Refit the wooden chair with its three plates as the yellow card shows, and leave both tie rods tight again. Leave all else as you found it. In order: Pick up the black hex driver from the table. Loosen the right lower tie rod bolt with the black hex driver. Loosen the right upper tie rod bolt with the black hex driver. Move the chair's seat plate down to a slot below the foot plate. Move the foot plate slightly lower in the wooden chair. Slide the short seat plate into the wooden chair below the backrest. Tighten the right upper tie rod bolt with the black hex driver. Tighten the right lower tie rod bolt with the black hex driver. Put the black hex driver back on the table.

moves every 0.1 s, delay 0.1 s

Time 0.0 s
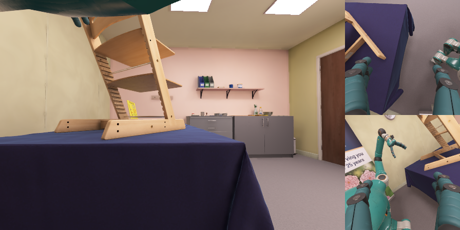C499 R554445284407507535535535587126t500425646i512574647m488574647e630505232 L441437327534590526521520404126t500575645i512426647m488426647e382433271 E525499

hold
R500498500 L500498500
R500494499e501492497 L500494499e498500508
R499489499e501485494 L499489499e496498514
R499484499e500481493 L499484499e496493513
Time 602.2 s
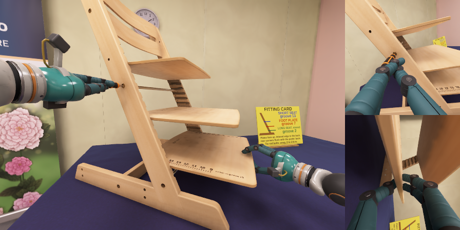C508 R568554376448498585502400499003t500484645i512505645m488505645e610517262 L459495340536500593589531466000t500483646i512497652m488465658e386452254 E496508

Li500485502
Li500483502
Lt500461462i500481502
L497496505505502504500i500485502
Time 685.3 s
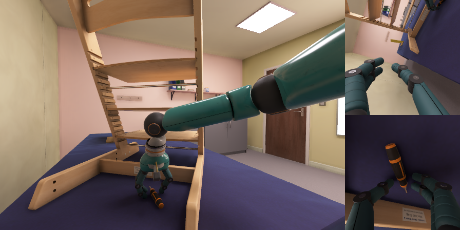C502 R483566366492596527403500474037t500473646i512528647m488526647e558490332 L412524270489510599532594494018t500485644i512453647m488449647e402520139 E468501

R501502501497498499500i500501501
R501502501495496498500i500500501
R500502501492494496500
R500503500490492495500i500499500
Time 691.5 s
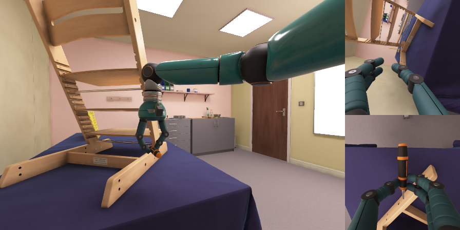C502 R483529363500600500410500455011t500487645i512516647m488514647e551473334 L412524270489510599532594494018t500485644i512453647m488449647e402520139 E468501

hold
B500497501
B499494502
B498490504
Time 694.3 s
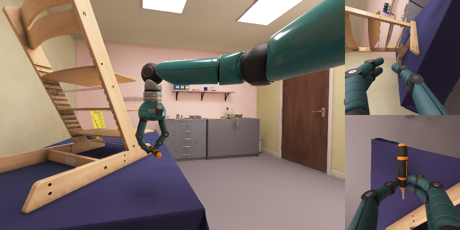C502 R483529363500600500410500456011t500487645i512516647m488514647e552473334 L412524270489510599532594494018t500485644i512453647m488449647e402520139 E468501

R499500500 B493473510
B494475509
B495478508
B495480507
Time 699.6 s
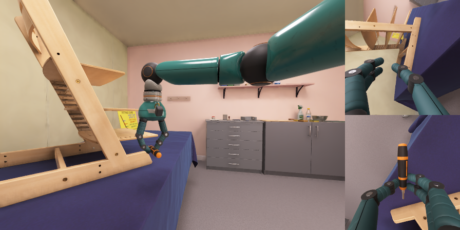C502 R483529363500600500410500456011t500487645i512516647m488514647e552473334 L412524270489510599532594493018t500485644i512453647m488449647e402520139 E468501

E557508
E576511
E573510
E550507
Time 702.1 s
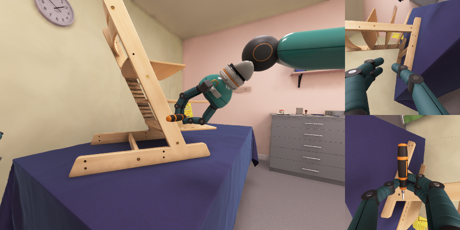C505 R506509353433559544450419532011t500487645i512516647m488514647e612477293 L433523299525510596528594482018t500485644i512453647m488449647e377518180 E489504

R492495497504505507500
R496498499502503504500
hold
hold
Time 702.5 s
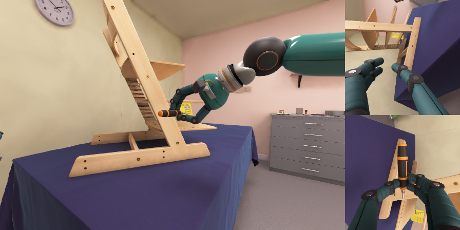C505 R503507352431550552460413530011t500487645i512516647m488514647e613482292 L433523299525510596528594482018t500485644i512453647m488449647e377518180 E489504

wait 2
L501499500
L502497501501500499500
L503495503503501497500e501502502
L504493503504501496500e500502504
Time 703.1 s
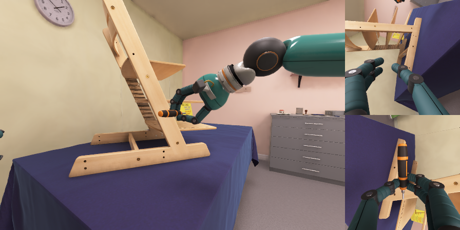C505 R503507352431550552460413530011t500487645i512516647m488514647e613482292 L434522299526509596529594483018t500485644i512453647m488449647e377519180 E489504

L506492504504502496500e500503505
R500500500 L508490504505503495500e501505506
L509487504506503494500e501505507
L511487504506504494500e502506508
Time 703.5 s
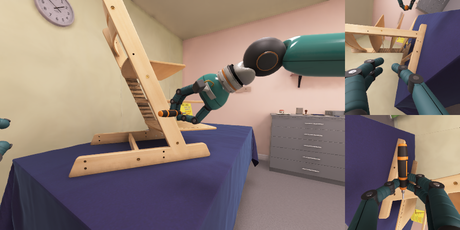C505 R503507352431550552460413530011t500487645i512516647m488514647e613482292 L437518301529500596535593489018t500485644i512453647m488449647e378520182 E489504

L514487504506505494500e502506509
L516487503506507493500e502507511
L518487502506508492500e502507511
L521487502506509493500e502507513
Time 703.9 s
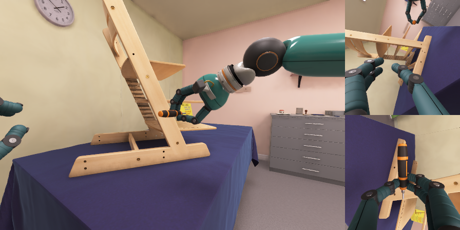C505 R503507352431550552460414531011t500487645i512516647m488514647e613481292 L443511302537488592544590494018t500485644i512453647m488449647e378523186 E489504

L523487501505510494500e503507514
L524490500504512494500e503508514
L526492499503513494500e503508516
L528495498501513495500e504508517
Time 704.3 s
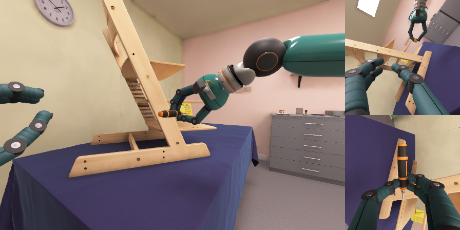C505 R503507352431550552460413530011t500487645i512516647m488514647e613482292 L454506302550478584551586493018t500485644i512453647m488449647e379526192 E489504

L529498498500513497500e504507518
L529500498499513498500e504506519
L529504499497513499500e505506519
L529507500495512501500e504506520
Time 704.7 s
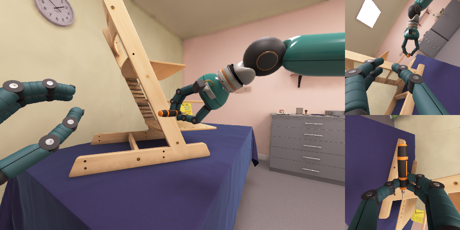C505 R503507352431550552460413530011t500487645i512516647m488514647e613482292 L467506301564475573553583482018t500485644i512453647m488449647e381529200 E489504

L527510501494511502500e505504521
L525511503493509502500e504504522
L523514505492507503500e504503522
L521514507492505504500e505502522
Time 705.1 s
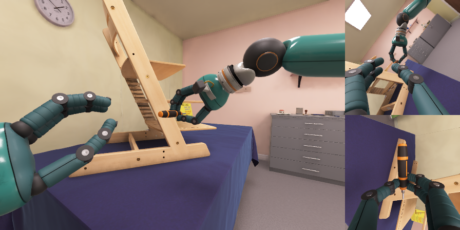C505 R503507352431550552460414530011t500487645i512516647m488514647e613482292 L478510301575484564546582467018t500485644i512453647m488449647e383531209 E489504

L518514510492503504500e505501522
L515514512491501504500e505501521
L512512513492499504500e506500521
L510511515493497503500e506500520
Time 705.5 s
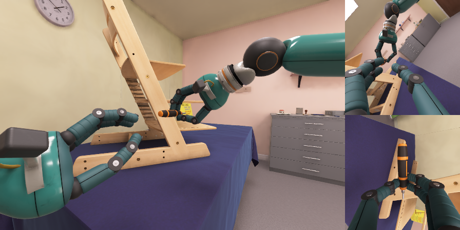C505 R503507352431550552460413530011t500487645i512516647m488514647e613482292 L486517306578496563540580455018t500485644i512453647m488449647e386532219 E489504

L508509517494496502500e506499520
L506505517494495501500e506498519
L504502517495494500500e506498517
L503500517497493499500e506498517
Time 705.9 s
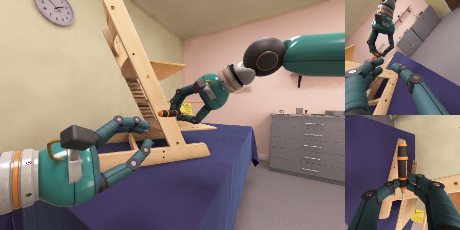C505 R503507352431550552460413530011t500487645i512516647m488514647e613482292 L489520314573504568541577451018t500485644i512453647m488449647e388532227 E489504

L502498517498493499500e505498516
L501496516499493498500e505498515
L501494514500493497500e505498513
L501493512500494496500e505498512
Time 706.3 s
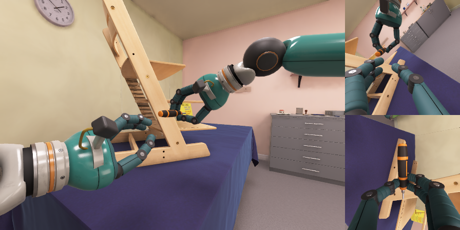C505 R503507352431550552460413530011t500487645i512516647m488514647e613482292 L490519321566504575548575454018t500485644i512453647m488449647e390531234 E489504

L500492511500495496500e504498510
L500493509501495497500e504498509
L500492508501496497500e503498508
L500493506501497497500e503498506
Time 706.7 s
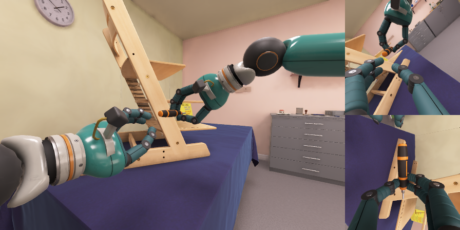C505 R503507352431550552460413530011t500487645i512516647m488514647e613482292 L490516326560500580556572459018t500485644i512453647m488449647e392530239 E489504

L500495504501497498500e502499505
L500496503501498498500e502499504
L501498502
L500498501
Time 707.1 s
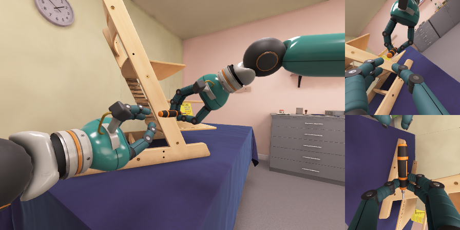C505 R503507352431550552460413530011t500487645i512516647m488514647e613482292 L490513328557497582559571461018t500485644i512453647m488449647e393530241 E489504

L500500500
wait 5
L499499499
hold
L500499500
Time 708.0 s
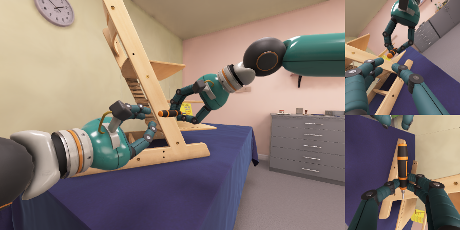C505 R503507352431550552460413530011t500487645i512516647m488514647e613482292 L490513327557497582559571461018t500485644i512453647m488449647e393529241 E489504

hold
hold
Lt500515504i500496500m500504500
hold
Lt500515504i500497500
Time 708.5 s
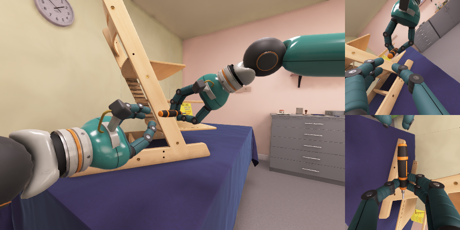C505 R503507352431550552460413530011t500487645i512516647m488514647e613482292 L490513328557497582559571461020t500487645i512452647m488449647e393529242 E489504

Lt500515503
Lt500515502
Lt500511500
Lt500502497
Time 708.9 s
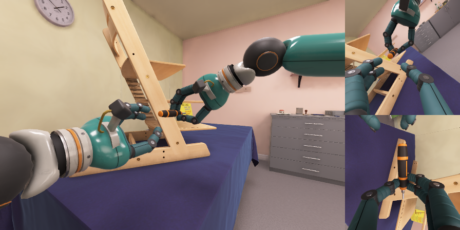C505 R503507352431550552460413530011t500487645i512516647m488514647e613482292 L490513328557497582559571461039t500507650i512450647m488452647e393529242 E489504

Lt500494494
hold
hold
L502499503t500499499
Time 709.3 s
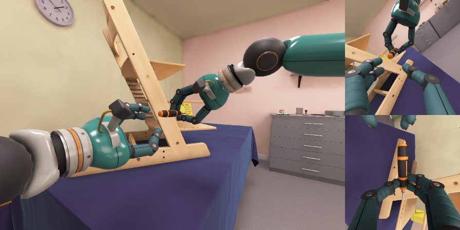C505 R503507352431550552460413530011t500487645i512516647m488514647e613482292 L490513328557497582559571461039t500507645i512450647m488452647e393529242 E489504

L504497507
L507496512499501501500
L510496516498502501500
L512496519
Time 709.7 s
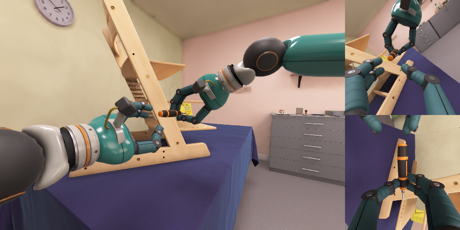C505 R503507352431550552460413530011t500487645i512516647m488514647e613482292 L491512330558497582559571461037t500505644i512450647m488452647e394528245 E489504

L513497520499501501500
L512497518
L509498514
L506499509
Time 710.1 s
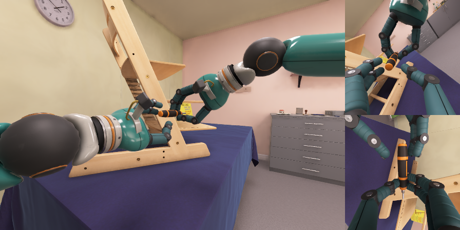C505 R503507352431550552460413530011t500487645i512516647m488514647e613482292 L497510339559499580557571458037t500505644i512450647m488452647e399525254 E489504

L503500505
L501500502
hold
hold
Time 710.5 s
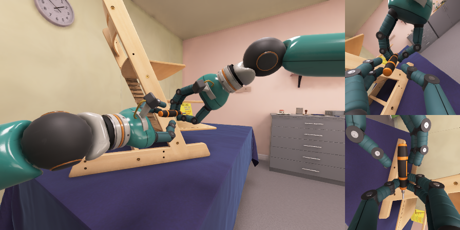C505 R503507352431550552460413530011t500487645i512516647m488514647e613482292 L499510341559499580557571458037t500505644i512450647m488452647e401524256 E489504

hold
hold
L500501500
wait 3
Lt500481499i500523509m500522508
Lt500463492i500538509m500536509
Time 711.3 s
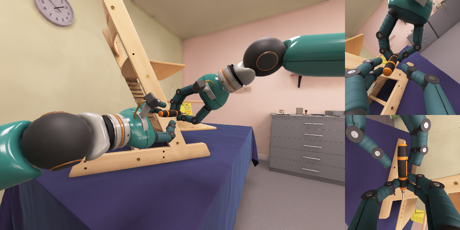C505 R503507352431550552460413530011t500487645i512516647m488514647e613482292 L499510341559499581557571458037t500505644i512450647m488452647e401524256 E489504

Lt500459487
hold
L499499501t500472483i500531499m500511500
Lt500466476i500534498
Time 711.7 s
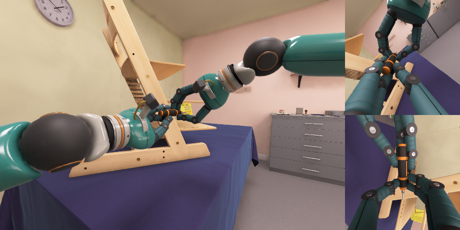C505 R504507353431550552460413530011t500487645i512516647m488514647e613482292 L499511341559499580557570458001t500487647i512458657m488481657e401525255 E489504

Lt500465475i500537497m500507499
Lt500465474i500541497m500507499
Lt500462470i500546496m500506499
Rt500518492i500485495m500486495 Lt500461469i500550494
